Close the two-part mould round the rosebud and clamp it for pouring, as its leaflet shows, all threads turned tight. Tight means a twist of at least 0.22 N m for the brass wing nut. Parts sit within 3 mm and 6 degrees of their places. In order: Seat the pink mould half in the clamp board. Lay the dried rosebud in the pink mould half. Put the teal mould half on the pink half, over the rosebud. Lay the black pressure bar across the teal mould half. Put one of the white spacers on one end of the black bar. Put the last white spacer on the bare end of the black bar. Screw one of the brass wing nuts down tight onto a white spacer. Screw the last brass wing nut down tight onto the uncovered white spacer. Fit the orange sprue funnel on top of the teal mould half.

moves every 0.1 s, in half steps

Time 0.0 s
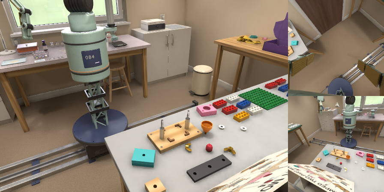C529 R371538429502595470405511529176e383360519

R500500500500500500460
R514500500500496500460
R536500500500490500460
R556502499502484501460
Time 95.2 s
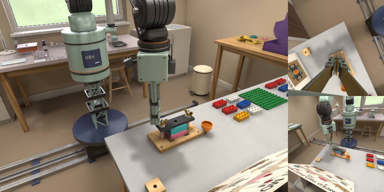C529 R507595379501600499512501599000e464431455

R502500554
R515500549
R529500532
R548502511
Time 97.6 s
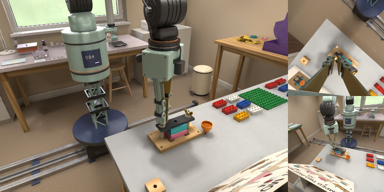C529 R513595382500600500556500583012e469432457

R500500500500584500500
R500500500500586500500
R500500500500584500500
R500500500500566500500
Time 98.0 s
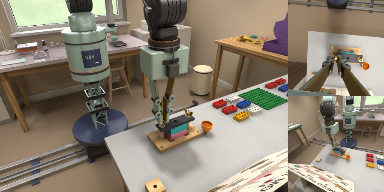C529 R513595382500600500593500536012e469432457

R500500500500544500500
R500500500500532500500
R502500501500528500500
R502500501500526500500
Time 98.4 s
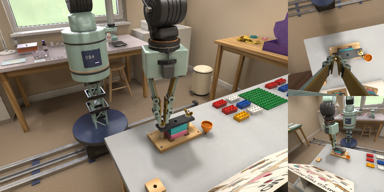C529 R513595382500600500599500515012e469432457

R500500500500526500500
R500500500500528500500
R500500500500528500500
R500500500500526500500
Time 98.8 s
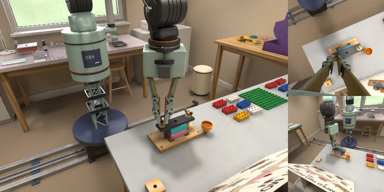C529 R513595382500600500600500495013e469432457

R502500501500526500500
R502500501500526500500
R500500500500526500500
R500500500500526500500
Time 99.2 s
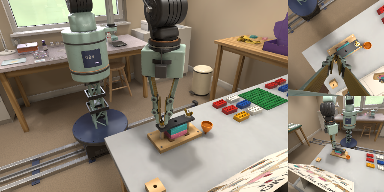C529 R513595382499600500597501475015e469432458

R500500500501524498500
R502500501501520498500
R502500501500518500506
R502500501499518502500
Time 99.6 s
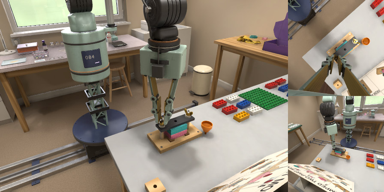C529 R513595382499600500593501462016e469432457

R500500500500500500500
hold
hold
hold
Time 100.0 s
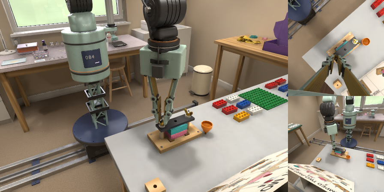C529 R513595382500600500593500464014e468431457

hold
R500500500500506500500
R500500500500528500500
R500500500500550500500
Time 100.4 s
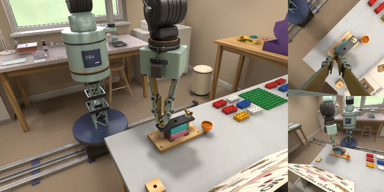C529 R513595382500600500589500453016e469432457

R500500500500540500500
R500500500500518500500
hold
hold
R500500500500506500511
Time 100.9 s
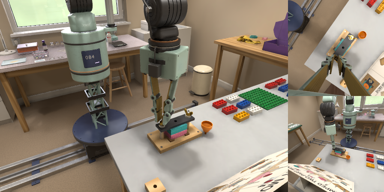C529 R513595382500600500583500444017e469432457

hold
hold
hold
hold
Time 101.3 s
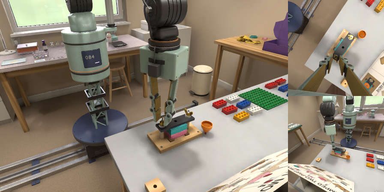C529 R513595382500600500582500442028e469432457

hold
R504476501498494499532
R511452502498486496500
R526440508496472495500
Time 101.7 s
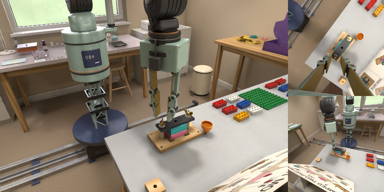C529 R515588382502600499585498448047e468428459

R543454515494460494500
R555476518494452494500
R558488518493448493500
R556498516491448492500
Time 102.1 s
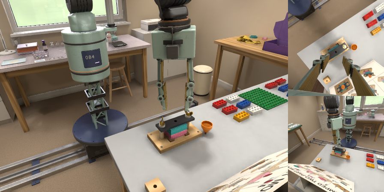C529 R526583385507600495598492481060e471423465

R555500518488448492500
R554498517488448492500
R550500515487448494500
R550500515487448494500
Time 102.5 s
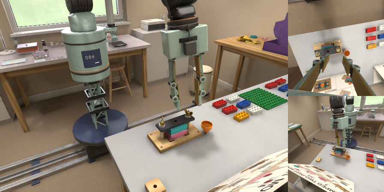C529 R537583389514599490597488521060e474421468

R551500518486450493500
R550504515485450494500
R550510515483450496500
R549524514483450496500
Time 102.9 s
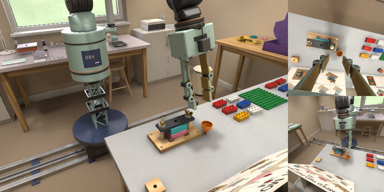C529 R547584392520597486585490552060e478421472

R540540512483450496500
R524556504482452498500
R512562501482458498500
R507562497488468497500
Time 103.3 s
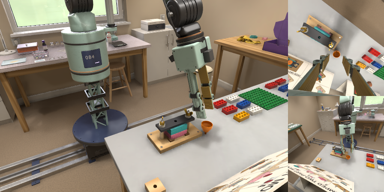C529 R553596393527595482560498580060e482426470

R503552499492480497500
R501530498
R500510500498498499500
hold
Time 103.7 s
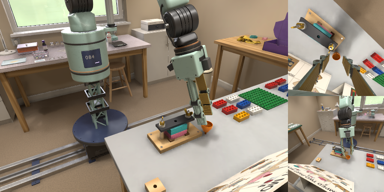C529 R553602393529594482554500584060e483431468

hold
R506518499500500500500
R509536497
R512544496500498500500
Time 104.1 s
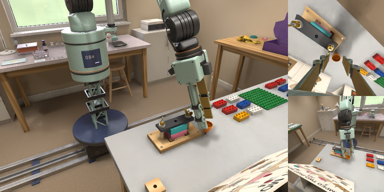C529 R555607392529594482554500584060e485434467

R511534495
R507516497
hold
hold
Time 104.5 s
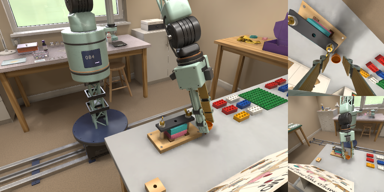C529 R556610392529594482553500585060e486438465

R500500500498500499477
hold
hold
R500498500
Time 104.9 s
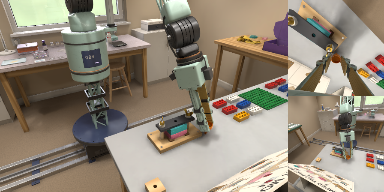C529 R556610392529594481553500585041e486438465

hold
hold
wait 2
R500492500
R500484500
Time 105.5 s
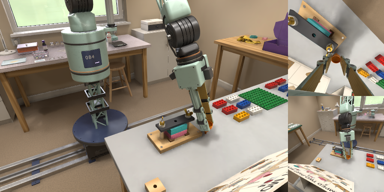C529 R556609392529594481553500584041e486437465

R500472500
R500466500
R500454500502500501500
R499438502
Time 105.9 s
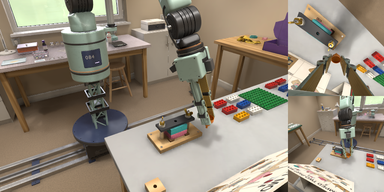C529 R556601392529594481554500584041e484432468

R493414500
R484402499
R462408496
R437428493
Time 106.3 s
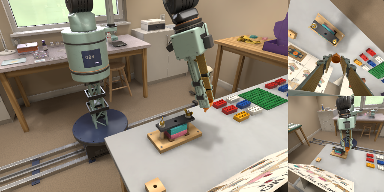C529 R551582392529594481554501584041e478419473

R410458490
R394488489
R399520489502502501500
R415542493
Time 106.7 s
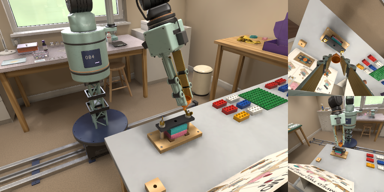C529 R530581390530593481554499584041e465411471

R447554496
R475552498
R492534502
R497514501
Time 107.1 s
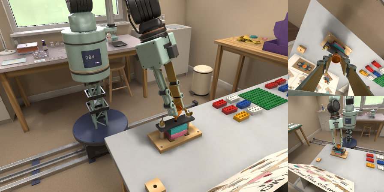C529 R525589389529594481554500584041e464416466

hold
hold
hold
R500502500
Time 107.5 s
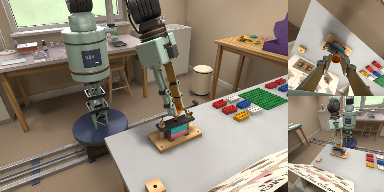C529 R525589389529594481554500584041e464416466

R500508500
R500510500500502500500
R500510500
R502510501
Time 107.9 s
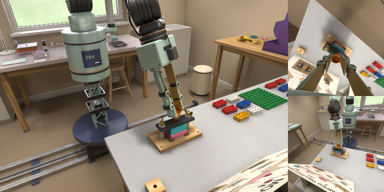C529 R525591389529594481555500584041e464417466

R500510500
R500510500
R500510500
R501512498
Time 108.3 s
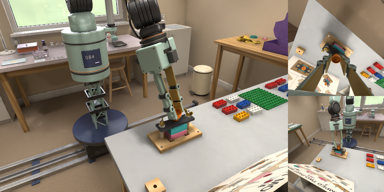C529 R525594389529594481555500584041e465418465

R500510500
R500510500
R500508500
R500506500
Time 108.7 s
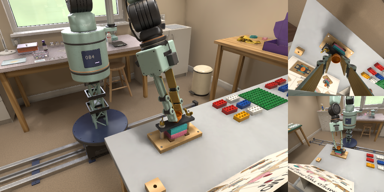C529 R525595389529594481555500584041e466420464

hold
hold
R500502500500500500511
hold
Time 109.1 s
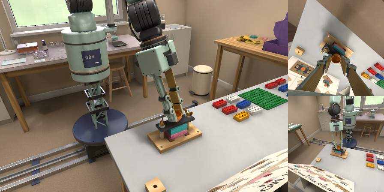C529 R525595389529594481555500584046e465420464

hold
hold
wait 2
R500476500
R500450500500500500538
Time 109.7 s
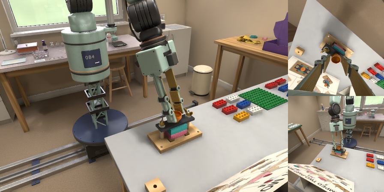C529 R525594389529594481555500583052e465419464

R498422503
R497412505502500501500
R493404510
R490404515502500504500
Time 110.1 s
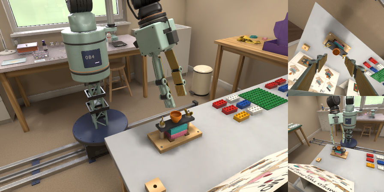C529 R524576390529594481555500583088e461407472

R485424522
R482446527
R483476525
R488494518
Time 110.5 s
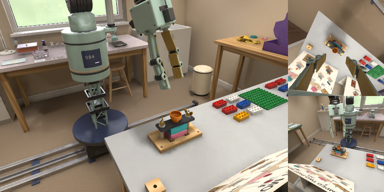C529 R521564395528594481555501583090e456397480

R495506511
hold
hold
hold
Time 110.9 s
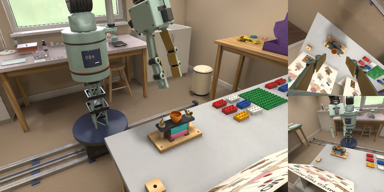C529 R520564396528594481555500583090e456397480

hold
hold
hold
hold
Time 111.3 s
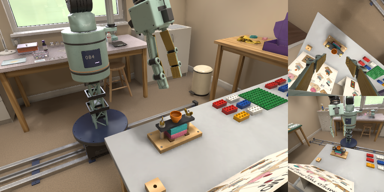C529 R520564396527594481555500583090e456397480

hold
hold
hold
hold
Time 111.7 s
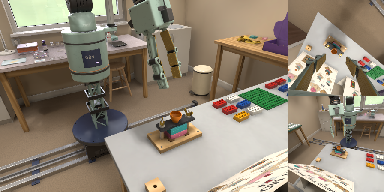C529 R520564396527594481555500583090e456397480

done
